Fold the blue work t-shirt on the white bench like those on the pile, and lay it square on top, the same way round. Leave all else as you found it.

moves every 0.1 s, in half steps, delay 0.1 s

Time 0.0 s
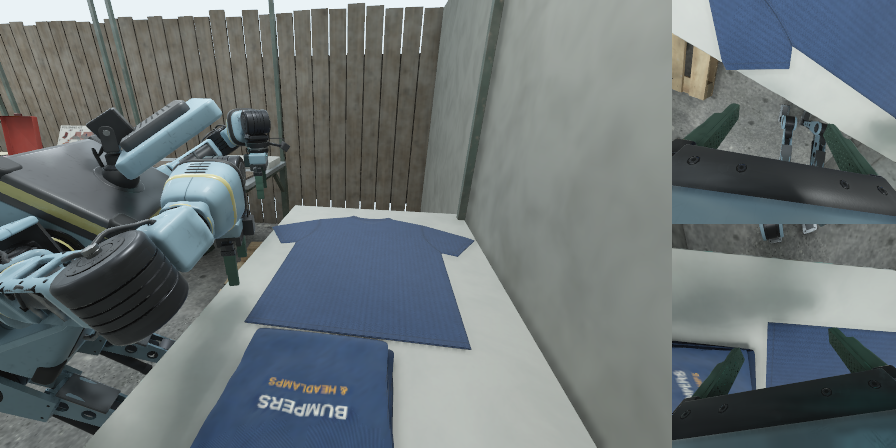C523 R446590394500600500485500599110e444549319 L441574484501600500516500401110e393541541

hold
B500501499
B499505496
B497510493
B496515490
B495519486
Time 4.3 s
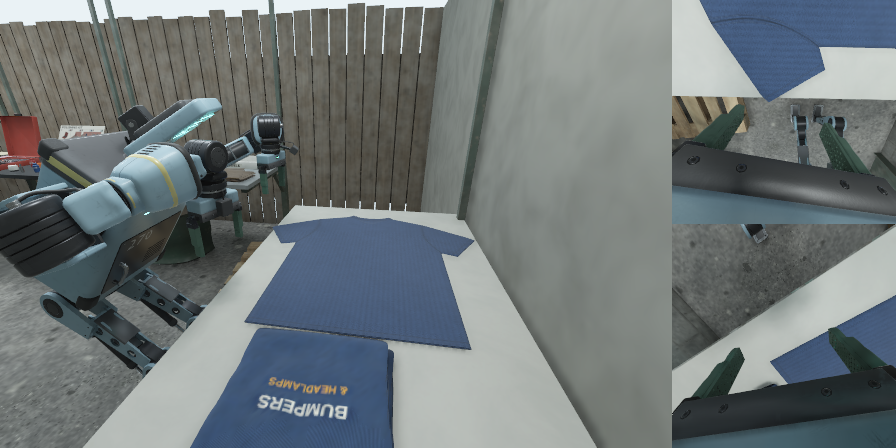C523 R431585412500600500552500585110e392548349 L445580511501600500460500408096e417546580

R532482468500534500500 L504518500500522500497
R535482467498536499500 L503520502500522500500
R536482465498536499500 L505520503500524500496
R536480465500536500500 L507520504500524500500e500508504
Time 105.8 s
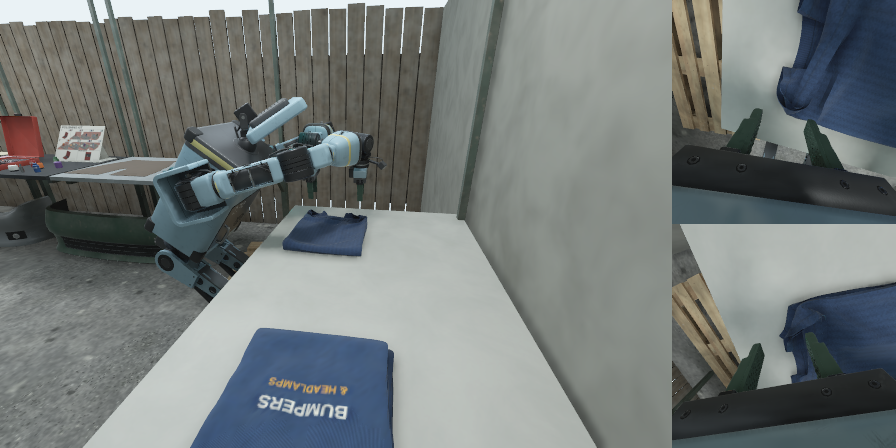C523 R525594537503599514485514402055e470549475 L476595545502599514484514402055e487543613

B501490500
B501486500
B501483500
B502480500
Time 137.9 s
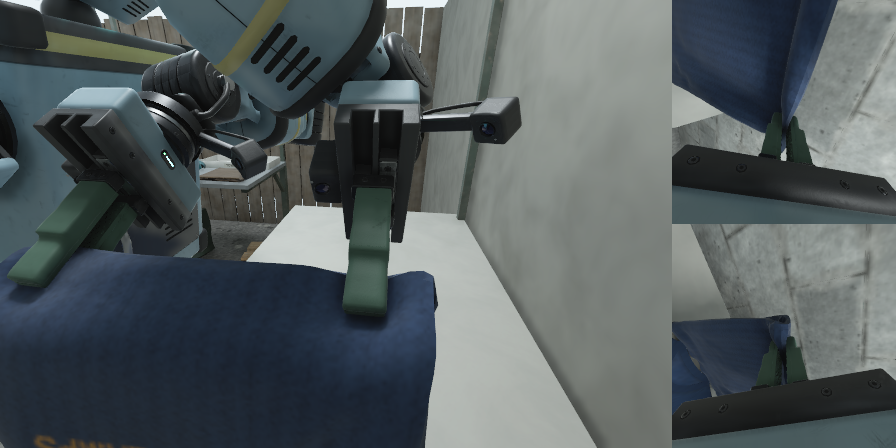C523 R505527279486550415491413451008e455469288 L457529287486550415491414450008e483513408

R497524496500498500500 L498520499
R500522500503498499500 L500520500502500501500
R501522503503500499500 L499520502
R501522503503500499500 L499522502503500499500
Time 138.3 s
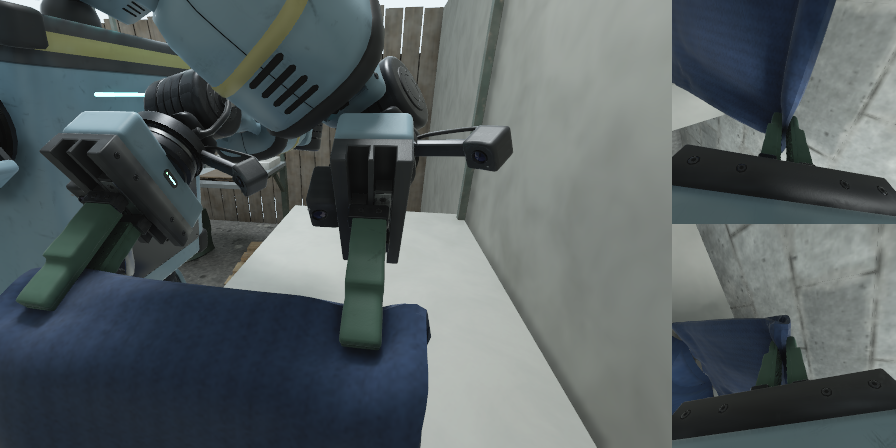C523 R505533279486551415491414449008e456472287 L457534287486551415492414450008e482516408

R501524503503500499500 L502526505503500499500
R501526507504500500500 L501528507503500499500
R503530515504500500500 L502528513504500500500
R504528521503500499500 L503528520504500500500
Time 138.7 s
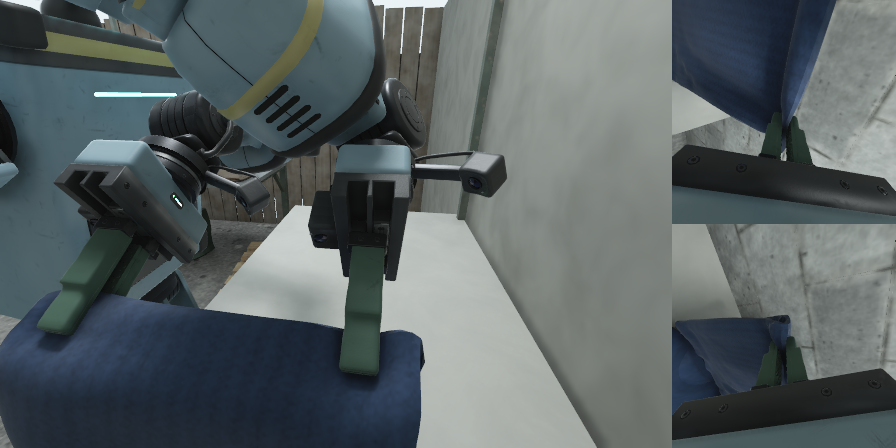C523 R505538281486554417491416447008e457475287 L457539288486554417491416447008e483518409

R504530525504500500500 L504530525504500500500
R505530528505500498500 L505530528505500498500e509502521
R504530530505500498500 L506530531505500498500
R506530531505500498500 L505530532505500498500
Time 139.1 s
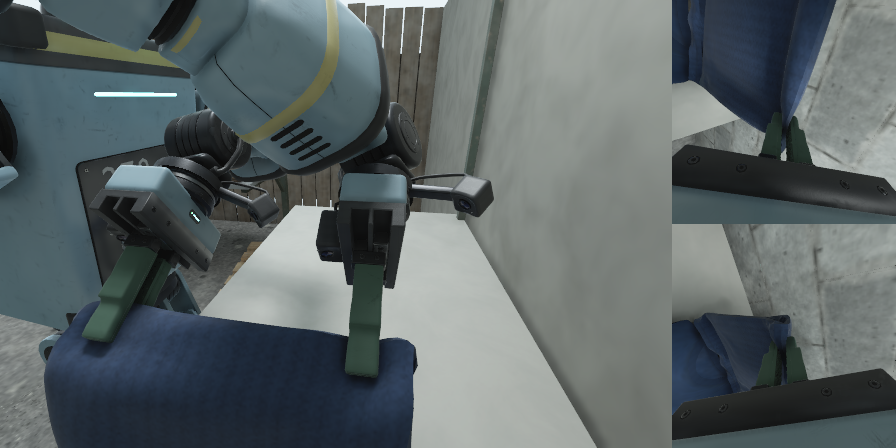C523 R506545286486557419491418444008e460478290 L458546294487557419491418444008e485519414

R505532535507500499500 L505532535507500499500
R506532538507500499500 L506530538507500499500
R507532541505500498500 L505532540505502498500
R506534542505498498500 L506534542505502498500
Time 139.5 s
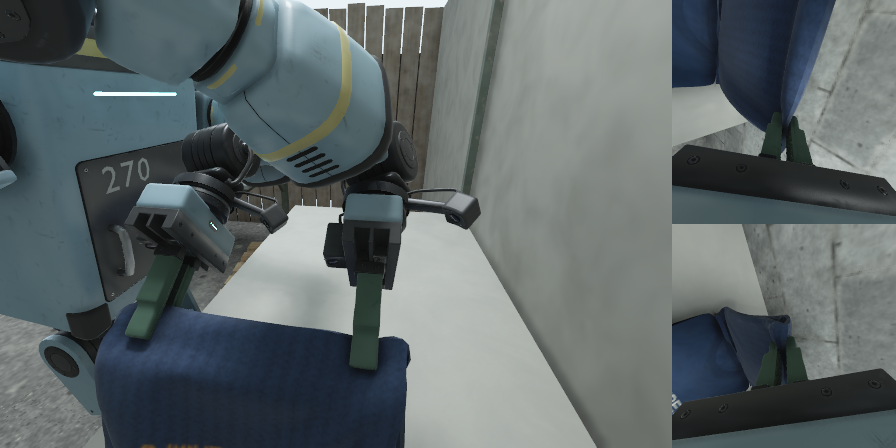C523 R508552295487561422490421440008e464483294 L460553303487561422490421440008e487522420

R508536543508498498500 L508534543507500499500
R508536543508500498500 L508536543509500500500e510504531
R506538542507500499500 L506538542507500499500e509504533
R508538543507500499500 L508540543507500499500
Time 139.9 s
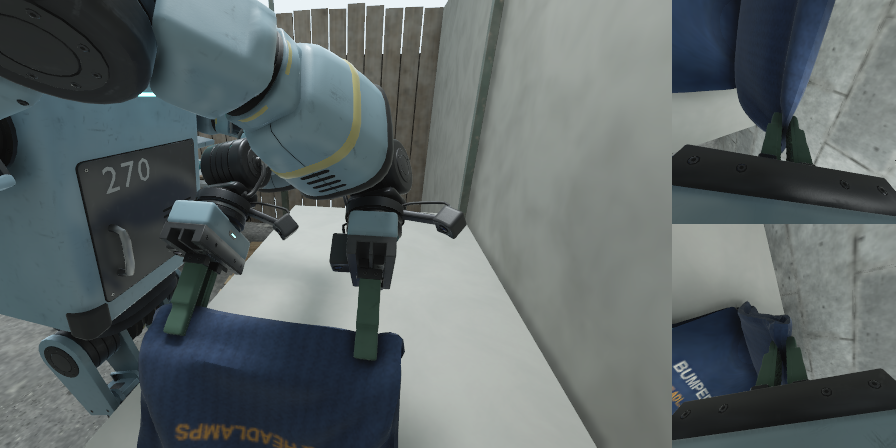C523 R509561304488565425490424436008e467489299 L461561312488565425489424436008e489524428

R508536543508500498500 L508538543508500498500
R507540545510500499500 L508540543510500499500
R507540545510500499500 L508540543509500500500
R507540545508500498500 L505540544507500499500
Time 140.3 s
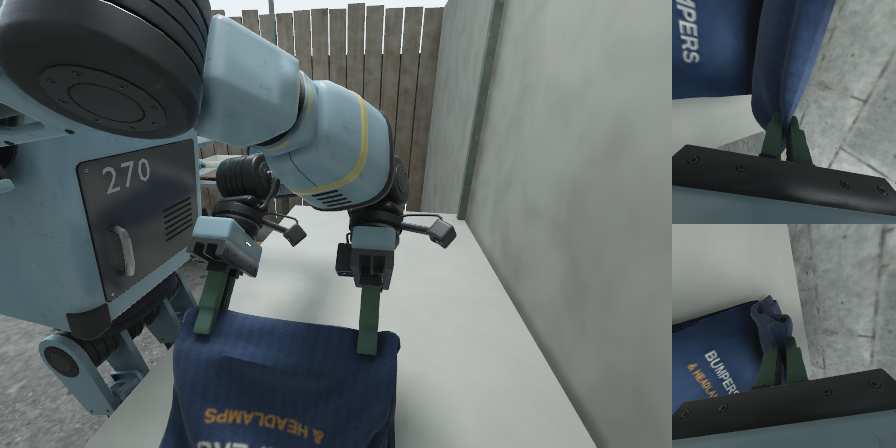C523 R511569314488570429489428431008e470495305 L463570322488570429489428431008e489527435

R507540545508500498500 L507540545508500498500e502506533
R508540543508498498500 L507540545508500498500e503502531
R508540543508498498500 L508538543508500498500
R508540543507500499500 L508538543509500500500
